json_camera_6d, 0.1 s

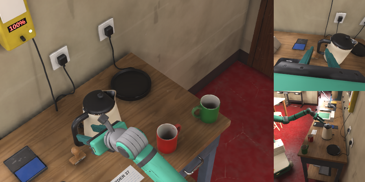R -170 145 1371, -57 -2 82, 72 -49 49, 52. Camera 1303, -4 -67 -74
{"arm": {"position": [-0.170, 0.145, 1.371], "rotation": [-0.389, -0.874, -0.291, 0.723, -0.485, 0.492], "gripper": 0.052}}

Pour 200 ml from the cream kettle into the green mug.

{"arm": {"position": [-0.183, 0.145, 1.389], "rotation": [-0.389, -0.874, -0.292, 0.723, -0.486, 0.492], "gripper": 0.052}}
